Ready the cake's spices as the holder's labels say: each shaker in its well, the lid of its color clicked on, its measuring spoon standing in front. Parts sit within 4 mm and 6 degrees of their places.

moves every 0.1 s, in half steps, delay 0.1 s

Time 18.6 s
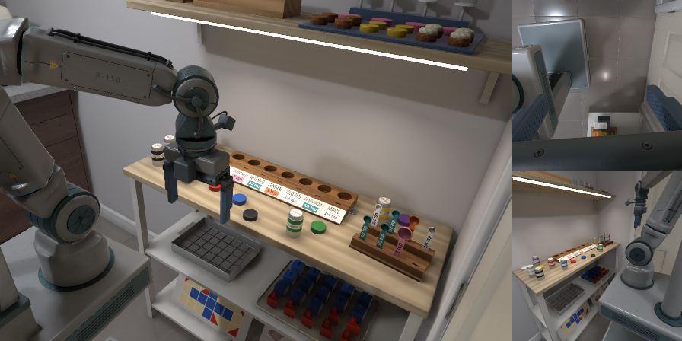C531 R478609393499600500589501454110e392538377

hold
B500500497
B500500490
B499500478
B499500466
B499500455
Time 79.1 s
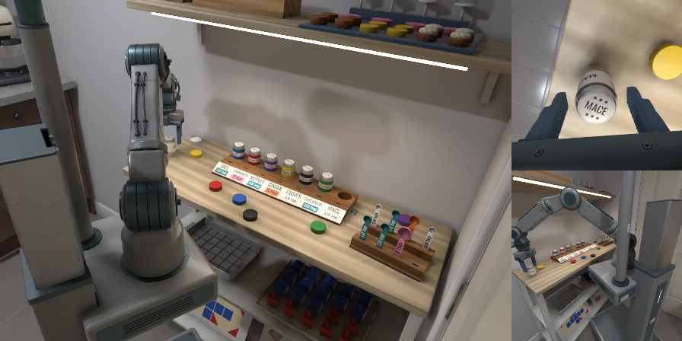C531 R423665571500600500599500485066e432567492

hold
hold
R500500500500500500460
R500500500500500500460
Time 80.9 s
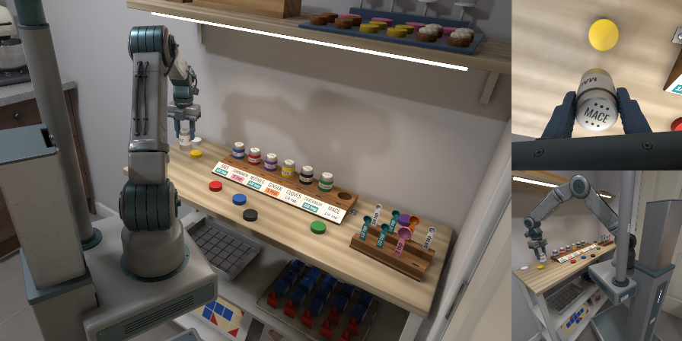C531 R443653558500600500597500474044e440553479

R598500434499518499500
R597500433497518500500
R595498434499516501500
R597498436500516500500
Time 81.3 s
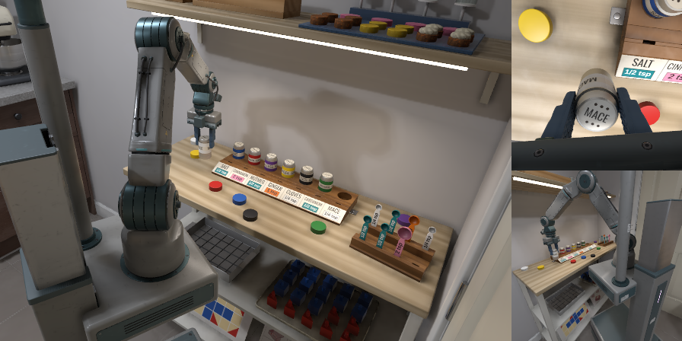C531 R463653545500600500593500462044e447547472

R597498433500516500500
R595500434499518499500
R595498434500518500500
R598500434500516500500
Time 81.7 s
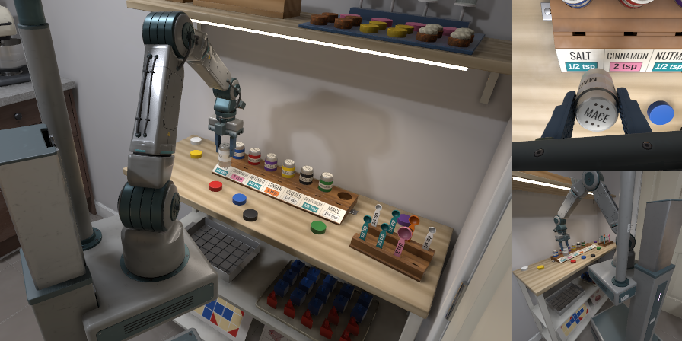C531 R482653532500600500588500452044e454544465

R597498433500516500500
R597500433499518499500
R597498436499518499500e526498489
R597500436499516499500
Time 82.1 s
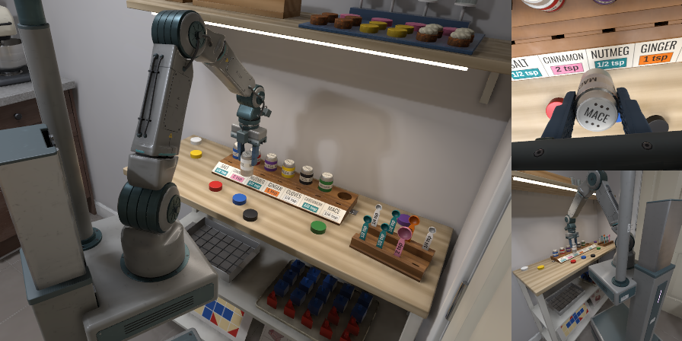C531 R502653518500600500581500442044e461542461

R595500434500516500500
R595500434500518500500
R598498434500518500500
R598498437499516499500
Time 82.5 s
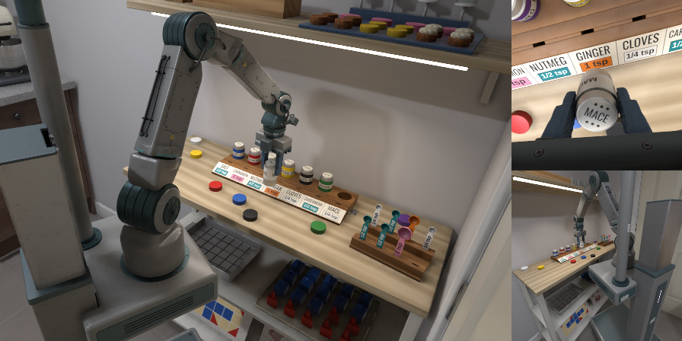C531 R521653506500600500574500432044e467542459

R598500443499516499500
R599500456500516500500
R603500471500516500500
R606500491500516500500
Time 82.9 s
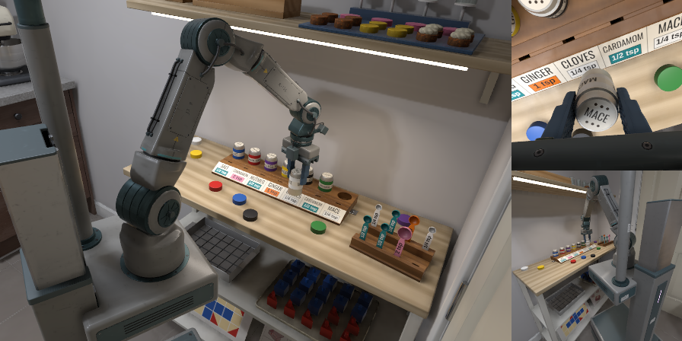C531 R541653495500600500565500424044e477546459

R606500511500516497500
R607500529500516497500e563560542
R606500539500516500500
R597506542500514500500
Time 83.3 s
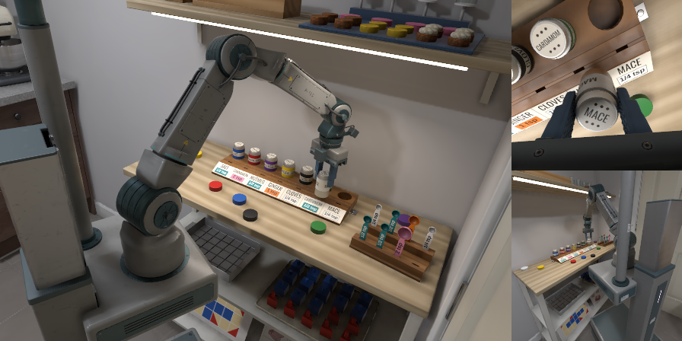C531 R563653496500600500557500418044e490555465

R585512537501510499500
R558516525
R532518516501502499500
R511512506
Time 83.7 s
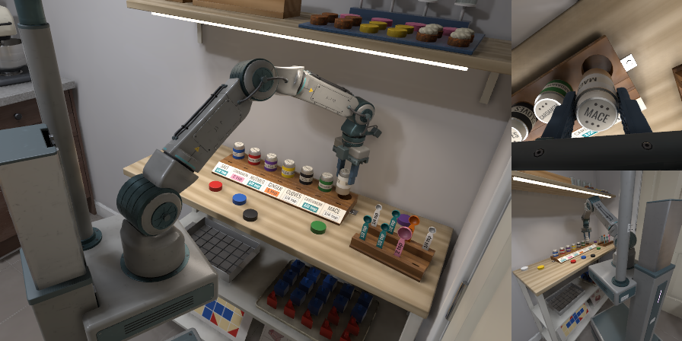C531 R580655503500600500550500414044e503569471

R503504503
hold
hold
R500506500
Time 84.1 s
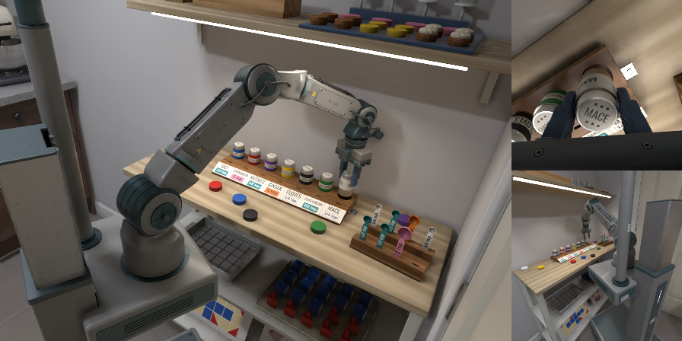C531 R581657504500600500550500413044e504571471

R501512499
R501522499
R501526499
R500530500
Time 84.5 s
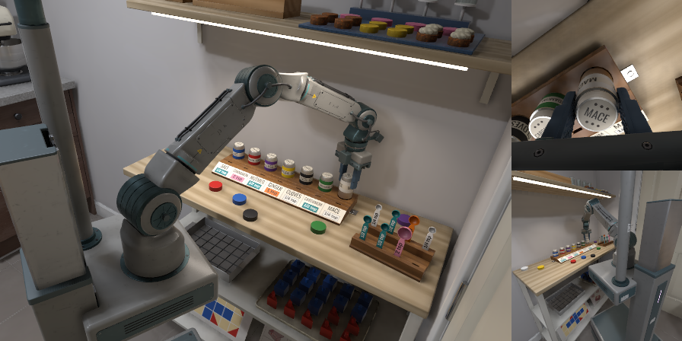C531 R581660504500600500550500413044e505572471

R500528500
R500522500
R500514500
hold
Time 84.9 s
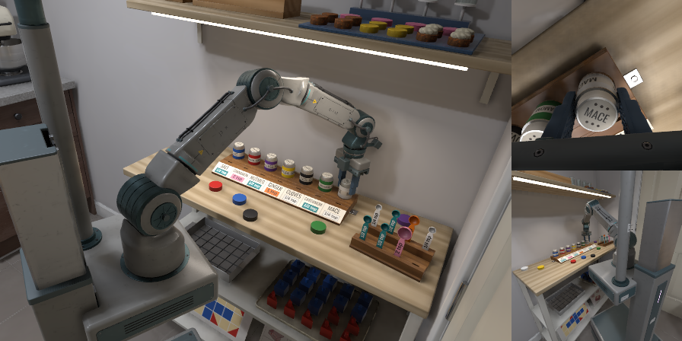C531 R581665504500600500550500413044e506574472

hold
hold
R500500500500500500512
hold
hold
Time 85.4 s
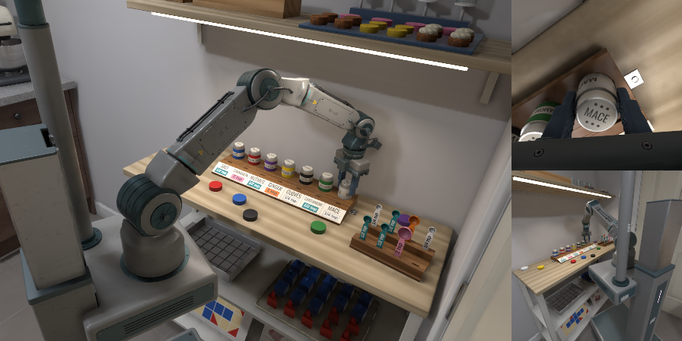C531 R581665504500600500550500413055e506574472

hold
R499494499
R499482499
R500466500
R500454500
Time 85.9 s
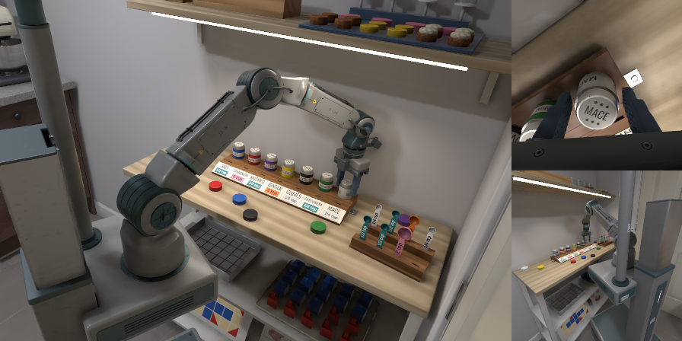C531 R581664504500600500550500413056e505573472

R510446496501504499500
R523442489501510496500
R545456478503516492510
R567482471504522490500
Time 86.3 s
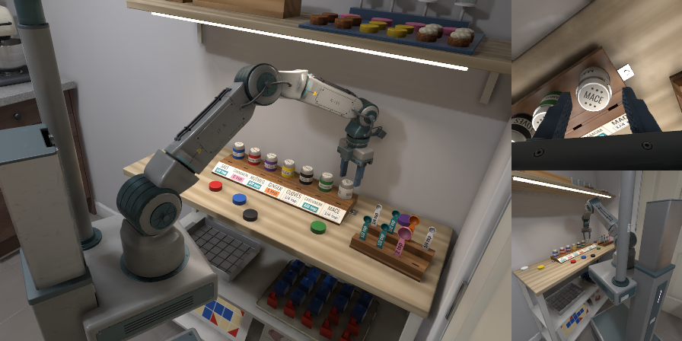C531 R583654503501600501547500412056e505571470

R585512461506528489500
R598536454506534486500
R604546451506536483500
R604552451504536482500
